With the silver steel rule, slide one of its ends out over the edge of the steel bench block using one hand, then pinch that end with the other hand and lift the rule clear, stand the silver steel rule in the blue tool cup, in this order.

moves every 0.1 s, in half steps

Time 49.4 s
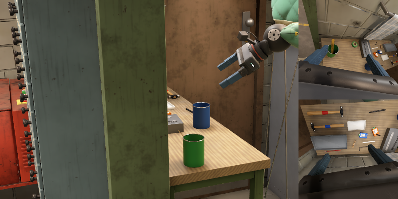C517 R494586782500600500547500412110e549461873 L556593612422559522508475597110e711543543

R504496499 L504498499
B500504500
L502498500 B501515500
B503528500
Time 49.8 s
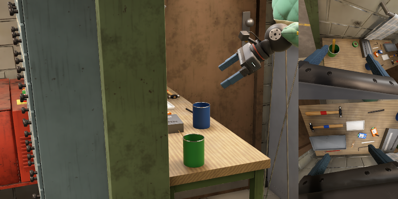C517 R495586780500600499547499412110e550461870 L557592610422559521508476597110e712543541

B504539500
B504545500
B504544500
B503540501
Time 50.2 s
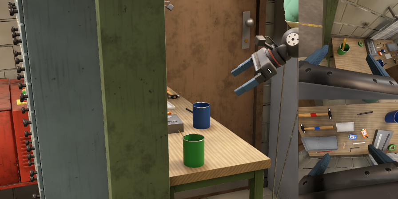C517 R504585760500600501548500412110e556460854 L565593589422559522508475596110e719542525

B502529501
B501514500
hold
hold
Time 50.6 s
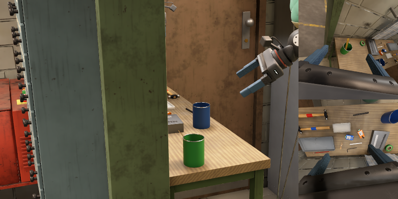C517 R506586756500600500548500412110e560462848 L567593586422559522508475597110e721544518

hold
R505492495 L506500491
hold
hold
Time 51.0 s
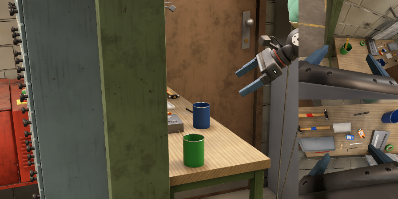C517 R505586757500600500547500412110e559460847 L567593587422559521508475597110e722542518

hold
hold
hold
R503502507498500500497 L495500513
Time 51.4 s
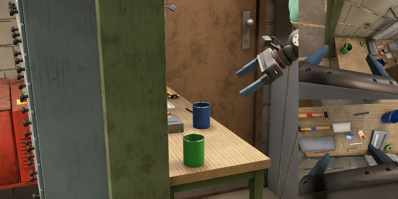C517 R505586756500600500547500412110e559461848 L567593586422559522508475597110e722543518

R505506507498500502491 L488502524498500500492
R508514508494502501500 L478508542
R512520511489506502486 L469512557498500498484
R516530512485508501500 L459516575498500498500
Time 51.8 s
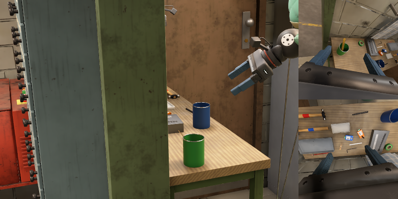C517 R506590758500600494545495411092e562466852 L561595596423560521508476597094e714550520

R518538510481508502490 L452516587497500497491
R519542506479510503500 L451518589497498497500
R523544499477512503490 L451518589497498497491
R529544490475512503500 L451518587497500497500e405568550
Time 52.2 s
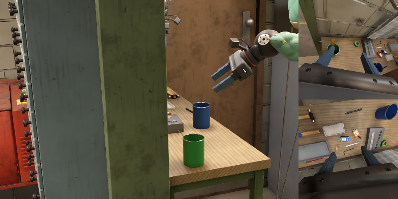C517 R510600759497598478538481410072e569479860 L550600615424563519507479597076e695565528

R533544481475510502490 L452520584497500497490
R534546475474510504500 L454522586497500497500
R535546471474512504490 L452522585497500497490
R536548467473512502500 L452520585497500497500
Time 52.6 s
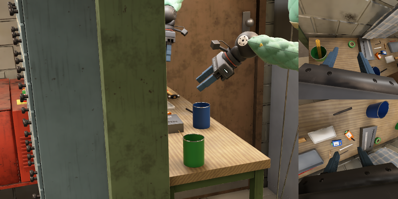C517 R515609754493593463533467411052e572484863 L540604631426565518507481598056e676577539

R539550464473512502491 L451524589495500497489e408548571
R537548461473512502500 L453524590495500497500
R538546459475512503494 L451526589497498497487
R537544455474512504500 L452528586497498495500
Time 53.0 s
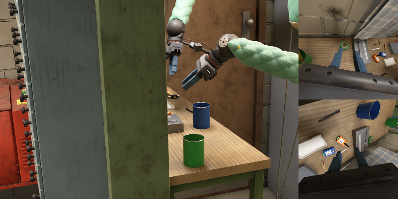C517 R523622745488583445525449418037e576500866 L527611653428568515505484599032e658586554

R537544453474512504500 L454530586495500495486e418528582
R537542453475512503500 L452530586495500495500
R535540455475512503500 L454534584495500497490
R533540452474512504500 L452538585493500496500
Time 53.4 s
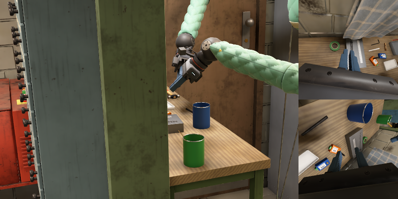C517 R530632736481571432519434427037e585521869 L517619671430571512505488599006e642591570

R531536454474512504497e560620497 L452540586493500494494
R531534456475512503500e555608492 L454544584494498492500
R526530457475512503500e540590485 L460548577494498492500
R524526458477510503500e525572481 L464556570492500492500
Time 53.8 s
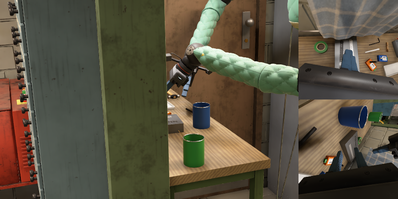C517 R535640727474557422515422439034e598544868 L506629688434575508504493600000e628593588

R521522464479510503500e508552481 L468562560491500494500
R517518469483508502500e494534482 L472564549492500492500
R514514474487506501500 L482560535492500492500
R510508482492504500500 L491544521493500494500
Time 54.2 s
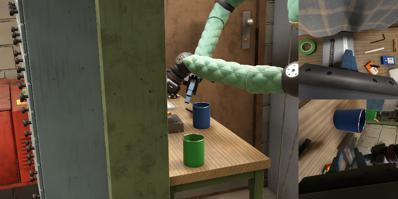C517 R537644721469548418512416447034e602555865 L501642697439579503503498600000e621594603

R509502488496502501500 L500528510497500497500
R508498492 L501512504
R507498495
hold
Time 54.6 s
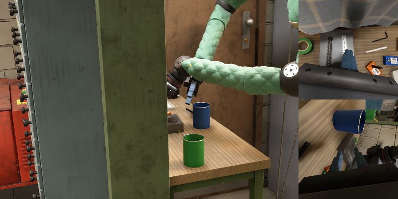C517 R538645720468546417512415448034e603557864 L500646699440580502503500600000e620595605

hold
hold
hold
R507494495 L505494497
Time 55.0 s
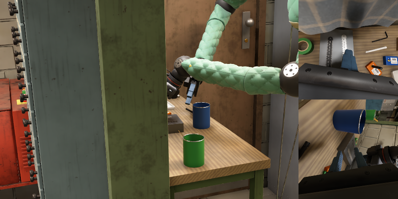C517 R538645720468546417512415448034e603557864 L500646699440580502503500600000e620595605

R508492494
R508492494 L505494497
hold
hold
hold
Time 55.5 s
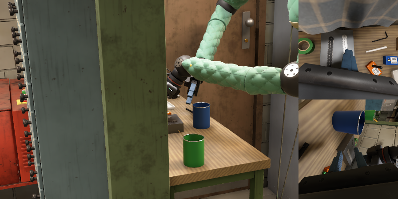C517 R538644720468546417512415448034e604558864 L500646698440580502503500600000e620595605

L502500500
L502506498
L501516496498498500500
L501528494
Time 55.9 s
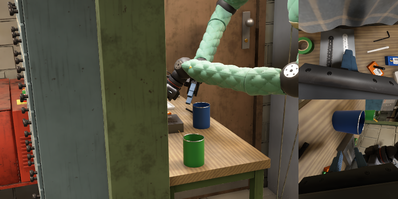C517 R538644720468546417512415448034e604558864 L500649698440580501503501600000e620595605

L501534496
L501536496
L502530498
L504522499500500498500
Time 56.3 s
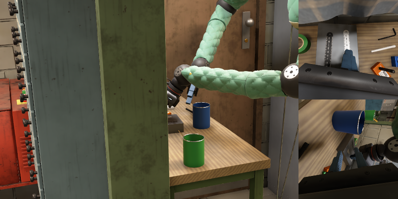C517 R538644720468546417512415448034e604558864 L500655698440580501503501600000e621596607

L510518500501500496500
L520514502500500490500
L531510507499500485500
L537508508500500482500
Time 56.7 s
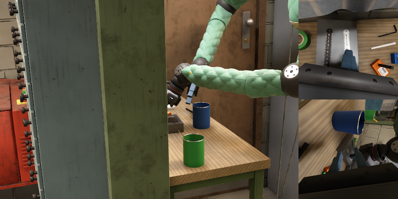C517 R538644720468546417512415448034e604558864 L503655699444583501503500600000e621596607

R504496499 L542506512499500479500
L544506512499500479500
L544504512501500480500
L542502512500500482500
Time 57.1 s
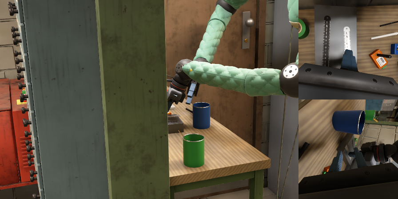C517 R538644720468546417512415448034e604558864 L511655701456590501502500600000e620596608

L541500511500500482500
L538500513500500482500
L535498510500500484500
L525496508499500487500
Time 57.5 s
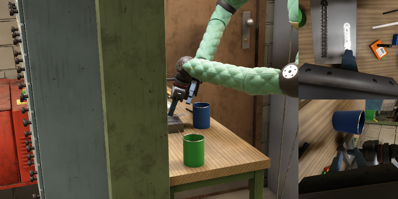C517 R538644720468546417512415448034e604558864 L518656703467594500502500600000e620596609

L515496505500500492500
L508496502
hold
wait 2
R503498495 L502490498
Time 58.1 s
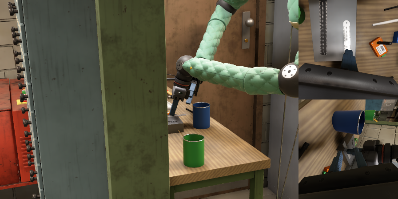C517 R538644720468546417512415448034e604558864 L519656704470595500502500600000e620596609

R502500492 L502482498
R499504487 L504468493
R498508483 L507454485
R495514476 L512438472
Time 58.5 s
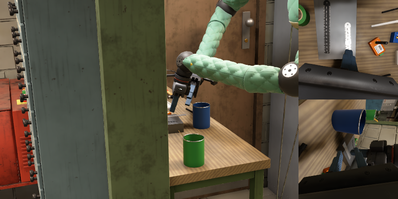C517 R537646718468546417512415448034e604560863 L519650702470595500502500600000e619595607

R492516474e477524476 L515430460500500500514
R491518469e479532473 L521428445500500500512
R491518469e482532471 L526432438500500500535
R491518469e484532472 L528438430
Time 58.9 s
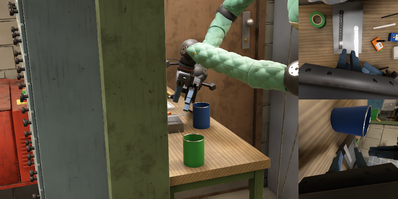C517 R534651712468546417512415448034e604568858 L523636692469595501503500600012e621591595

R491516469e482528471 L531444425500500500540
R494514472e483528474 L532454423500500500540
R494510474500502500500e485526476 L533456417500500500540
R495508478e486522478 L535462420500500498536
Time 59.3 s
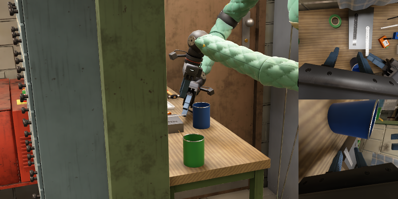C517 R532654707468546417512415448034e604575853 L529626676469595501503500600052e628588580

R496506481e486516480 L535464418498500498540
R498506483e486512482 L534470424498500500540
R499504487e487510485 L529476437500500500535
R500500492e486506489 L520482455
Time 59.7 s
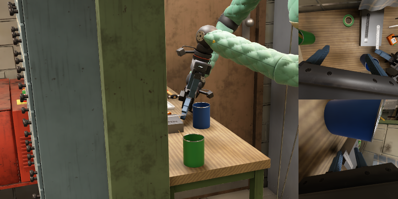C517 R531656703468546417512415448034e604579850 L536620660469595500503500600110e636584567

R501498494e487502493 L512486472
Re487500495 L507494487
Re487500495
hold
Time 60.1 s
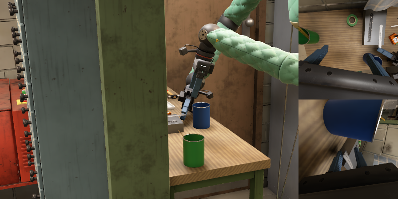C517 R530656703468546417512415448034e604579849 L537618657470595501503500600110e638584565

R504496499500500500466
hold
hold
hold
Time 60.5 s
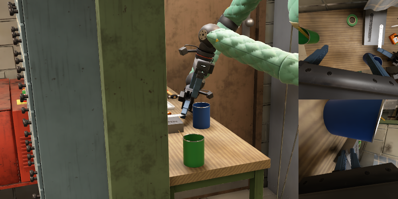C517 R531656703468546417512415448002e604579849 L537618657470595500503500600110e638584564

hold
hold
hold
hold
R502490498 L508494494
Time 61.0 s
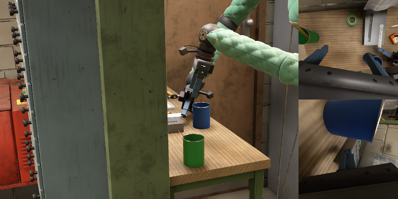C517 R531656703468546417512415448000e604579849 L537618657470595500503500600110e638584565

R502482498e501504496 L511490486
R505468497501502496500 L518486475
R507452495500504490500 L524482466
R508438494500508482500 L530478458e527492471
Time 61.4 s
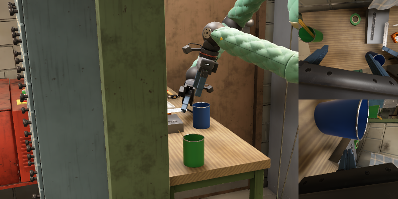C517 R531649702469548418506415448000e609582850 L541615651469595501503500600110e642582560

R508430494499512475500 L533474452e532490468
R510428494500514471500 L536474449
R510428492501514469500 L536474449
R510432490501516467500 L533478454
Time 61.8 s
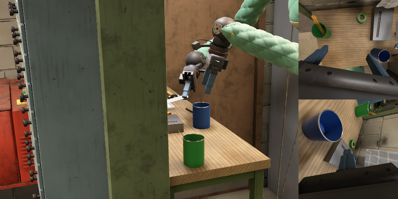C517 R533635701472555421483416448000e618587848 L548610641469595501503500600110e650579552

R510434490499516467500 L525480463
R512438491499516467500 L518484473
R515444489501514469500 L514490485
R516448485501514467500 L510494492
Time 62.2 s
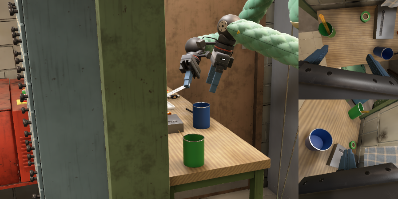C517 R534624699476561424460423451000e620591845 L551608636469595501503500600110e655577547

R516450485501514467500 L505496497
R516454483499516467500
R518460484499516467500
R520462482501514467500
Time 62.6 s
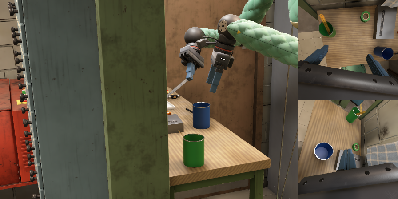C517 R538614696484566427435437457000e618595840 L551608636470595501503500600110e655576547

R520464482501514469500
R521470480501514469500
R521474478499514467500
R521478478499516467500
